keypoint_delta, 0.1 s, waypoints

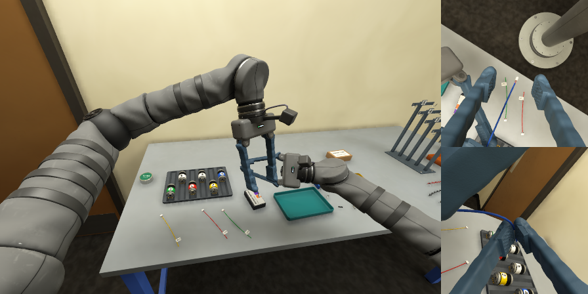R 75 347 445, -97 5 23, 13 -71 70, 0. L 105 310 339, 19 93 -31, -85 0 -52, 50. Camera 599, 0 53 85, 100 0 0

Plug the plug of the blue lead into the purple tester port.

R501500502499496497497502491 L518501491480500505491501483
